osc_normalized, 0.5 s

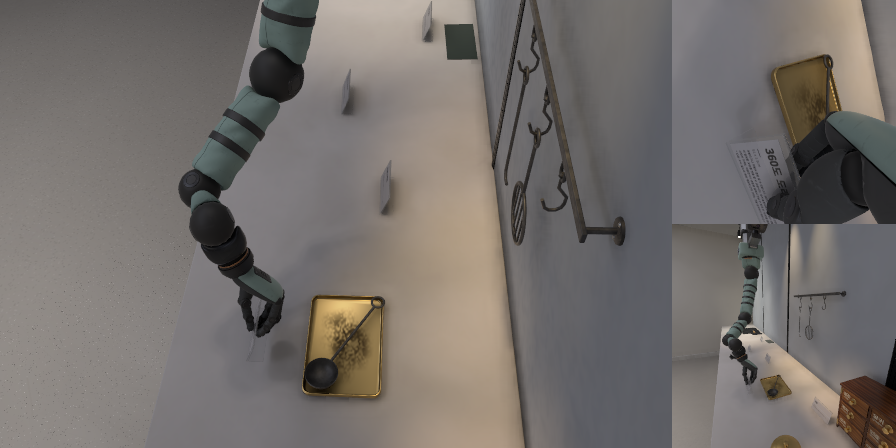R 453 -129 76, 52 -21 -83, -24 89 -38, 0, tips 15 39 124, 21 55 126, 5 52 125, -11 49 122, -28 49 109. Base. Camera 1058 140 1142, -62 -10 -78, -8 99 -6

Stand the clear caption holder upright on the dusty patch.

[-0.004, -0.069, -0.228, 0.000, 0.000, 0.000, 1.00, -0.012, -0.083, 0.038, 0.007, 0.054, 0.023, 0.000, 0.023, 0.013, 0.000, 0.015, 0.010, 0.000, 0.000, 0.000, 0.000, 0.000, 0.000]
